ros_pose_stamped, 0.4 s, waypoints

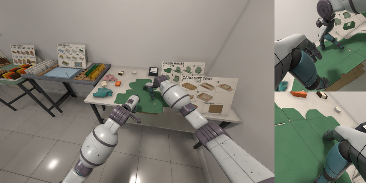R 891 -62 795, -2 1 -100, 89 45 -1, 119, tips 15 -15 150, 33 156 140, 8 162 147. L 656 45 880, 42 -11 -90, -88 20 -43, 62, tips 22 -17 153, 30 -99 155, 6 -100 154. Base. Head 4 42. Camera 206 6 1432, 74 5 -67, 7 -100 0
right_pose: {position: {x: 0.8911, y: -0.0622, z: 0.7947}, orientation: {x: -0.523, y: -0.852, z: 0.002, w: 0.010}}
right_gripper: {position: 0.1190}
right_thumb: {thumb_x: 0.0152, thumb_y: -0.0151, thumb_z: 0.1500}
right_index: {index_x: 0.0334, index_y: 0.1555, index_z: 0.1404}
right_middle: {middle_x: 0.0078, middle_y: 0.1619, middle_z: 0.1471}
left_pose: {position: {x: 0.6560, y: 0.0447, z: 0.8798}, orientation: {x: -0.607, y: 0.763, z: -0.178, w: 0.134}}
left_gripper: {position: 0.0623}
left_thumb: {thumb_x: 0.0216, thumb_y: -0.0168, thumb_z: 0.1533}
left_index: {index_x: 0.0297, index_y: -0.0993, index_z: 0.1549}
left_middle: {middle_x: 0.0059, middle_y: -0.0997, middle_z: 0.1545}
base: {forward: 0.0000, left: 0.0000, turn_left: 0.000}
head: {pan: 0.069, tilt: 0.732}

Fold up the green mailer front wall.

right_pose: {position: {x: 0.8901, y: -0.0634, z: 0.7745}, orientation: {x: -0.521, y: -0.854, z: -0.003, w: 0.009}}
right_thumb: {thumb_x: 0.0155, thumb_y: -0.0169, thumb_z: 0.1496}
right_index: {index_x: 0.0328, index_y: 0.1546, index_z: 0.1407}
right_middle: {middle_x: 0.0021, middle_y: 0.1569, middle_z: 0.1477}
left_pose: {position: {x: 0.6569, y: 0.0444, z: 0.8794}, orientation: {x: -0.607, y: 0.763, z: -0.177, w: 0.133}}
left_thumb: {thumb_x: 0.0217, thumb_y: -0.0167, thumb_z: 0.1533}
left_index: {index_x: 0.0296, index_y: -0.0997, index_z: 0.1549}
base: {forward: -0.0001, left: 0.0000, turn_left: 0.000}
